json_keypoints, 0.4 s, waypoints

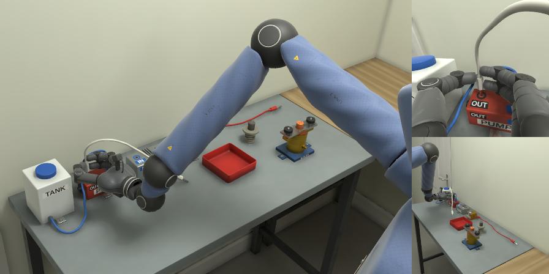R 986 73 105, 99 10 -9, 9 -99 -11, 7, tips 0 -18 159, 15 7 161, -15 16 160. Base. Camera -104 751 1072, 56 -61 -56, -70 -71 6
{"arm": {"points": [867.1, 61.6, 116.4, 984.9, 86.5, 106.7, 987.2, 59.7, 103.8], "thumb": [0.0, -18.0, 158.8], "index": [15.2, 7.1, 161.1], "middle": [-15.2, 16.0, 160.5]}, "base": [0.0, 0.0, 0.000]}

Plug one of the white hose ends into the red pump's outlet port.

{"arm": {"points": [866.8, 60.8, 107.9, 984.9, 82.2, 97.8, 986.6, 62.4, 95.7], "thumb": [0.0, -10.3, 155.0], "index": [15.2, -0.4, 157.1], "middle": [-15.2, 8.9, 157.4]}}
